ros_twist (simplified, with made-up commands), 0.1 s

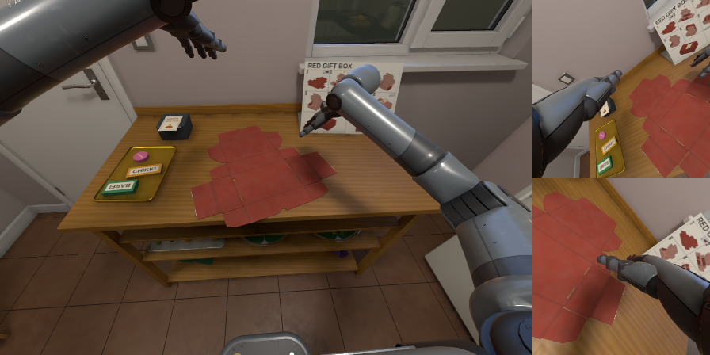R 668 -233 996, -17 -4 -98, 95 25 -18, 53, tips 83 69 93, 32 136 105, 6 141 112, -21 133 108. L 587 97 1234, 0 0 -100, -100 0 0, 27, tips 58 -103 74, 33 -140 100, 6 -153 101, -22 -144 97. Base. Head -4 47. Camera 130 -6 1404, 68 -5 -73, -7 -100 0

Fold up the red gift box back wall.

right_twist: {linear: {x: 0.000, y: 0.000, z: 0.000}, angular: {x: 0.00, y: 0.00, z: 0.00}}
right_gripper: {position: 0.028}
right_thumb: {thumb_x: 0.000, thumb_y: 0.000, thumb_z: 0.000}
right_index: {index_x: 0.000, index_y: 0.000, index_z: 0.000}
right_middle: {middle_x: 0.000, middle_y: 0.000, middle_z: 0.000}
right_ring: {ring_x: -0.002, ring_y: 0.009, ring_z: -0.009}
left_twist: {linear: {x: 0.000, y: 0.000, z: 0.000}, angular: {x: 0.00, y: 0.00, z: 0.00}}
left_gripper: {position: 0.027}
left_thumb: {thumb_x: 0.000, thumb_y: 0.000, thumb_z: 0.000}
left_index: {index_x: 0.000, index_y: 0.000, index_z: 0.000}
left_middle: {middle_x: 0.000, middle_y: 0.000, middle_z: 0.000}
left_ring: {ring_x: 0.000, ring_y: 0.000, ring_z: 0.000}
cmd_vel: {linear: {x: 0.000, y: 0.000}, angular: {z: 0.00}}
head: {pan: 0.00, tilt: 0.00}
